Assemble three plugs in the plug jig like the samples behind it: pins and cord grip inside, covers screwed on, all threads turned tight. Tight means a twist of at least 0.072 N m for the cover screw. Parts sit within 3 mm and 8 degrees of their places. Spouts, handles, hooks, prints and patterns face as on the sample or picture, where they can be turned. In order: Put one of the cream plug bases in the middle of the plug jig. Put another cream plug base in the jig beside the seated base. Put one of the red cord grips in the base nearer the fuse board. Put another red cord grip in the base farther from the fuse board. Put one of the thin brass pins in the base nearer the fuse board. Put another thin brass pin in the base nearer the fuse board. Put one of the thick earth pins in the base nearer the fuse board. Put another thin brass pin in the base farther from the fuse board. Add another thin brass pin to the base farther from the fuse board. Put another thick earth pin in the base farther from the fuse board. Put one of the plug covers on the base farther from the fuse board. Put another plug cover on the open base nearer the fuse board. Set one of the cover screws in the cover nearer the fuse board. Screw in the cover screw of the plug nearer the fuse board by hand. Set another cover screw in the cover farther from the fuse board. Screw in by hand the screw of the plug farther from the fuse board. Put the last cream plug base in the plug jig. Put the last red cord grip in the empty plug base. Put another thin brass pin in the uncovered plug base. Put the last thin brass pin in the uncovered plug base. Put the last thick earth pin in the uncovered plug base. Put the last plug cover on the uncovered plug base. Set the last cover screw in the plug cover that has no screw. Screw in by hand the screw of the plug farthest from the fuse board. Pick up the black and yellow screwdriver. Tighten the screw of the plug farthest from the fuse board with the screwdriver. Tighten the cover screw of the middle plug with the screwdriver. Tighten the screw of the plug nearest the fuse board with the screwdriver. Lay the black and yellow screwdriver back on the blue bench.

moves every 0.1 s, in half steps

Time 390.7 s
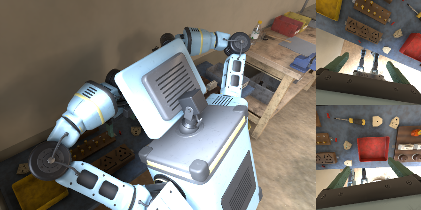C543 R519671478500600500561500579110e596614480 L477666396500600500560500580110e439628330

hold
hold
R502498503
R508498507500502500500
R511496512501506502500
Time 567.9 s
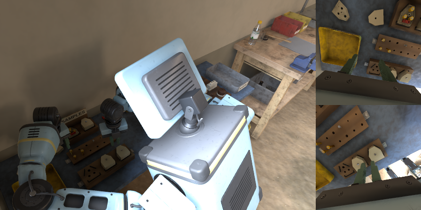C543 R466709408500600500590500544016e516661466 L410706392500600500574500568062e427657316

R517476520500460500500 L500500500
R510486510500476500500
R505494506500488500500
Re501494502
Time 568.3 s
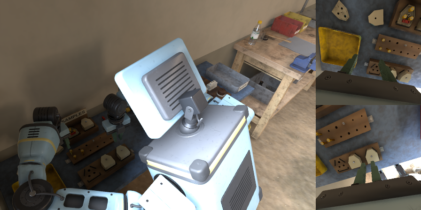C543 R468706411500600500581500558016e518660469 L410706392500600500574500568062e427657316

R500500500 Le502492499
hold
hold
hold
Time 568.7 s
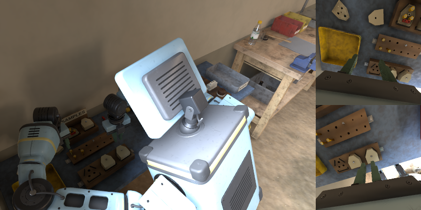C543 R468707411500600500582500558016e518658469 L410707392500600500574500568062e427656316

hold
L500500500
R499498498
hold
hold
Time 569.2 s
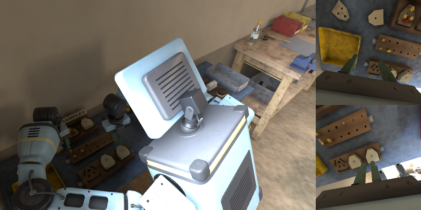C543 R467706411500600500582500558016e518658469 L410707392500600500574500568062e427656316

hold
B500498495
B499493481
B498487463
R502500506500500500500 B497482450
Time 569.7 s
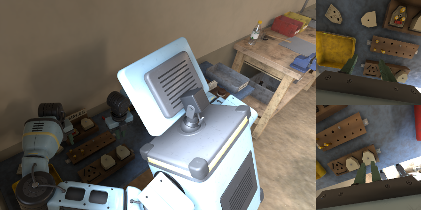C543 R472706417500600500585500553016e526658473 L413707402500600500577499563062e427656325

B497480446
B497482453
B498488468
B499496487
